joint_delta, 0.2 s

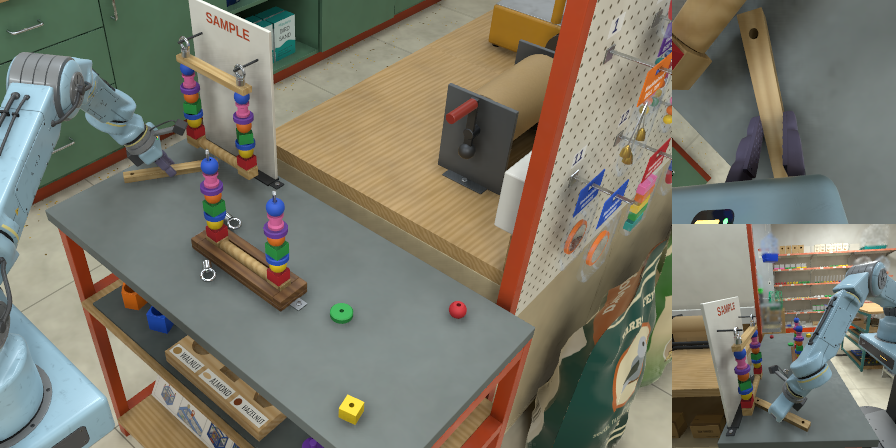R joints -38 68 4 67 -62 52 -89, 641 365 18, 43 -26 -87, -52 -86 0, 23. Torso joints 577. Camera -66 -765 963, 57 51 -65, 68 -73 2

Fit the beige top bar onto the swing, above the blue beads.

R475468491569494479555477
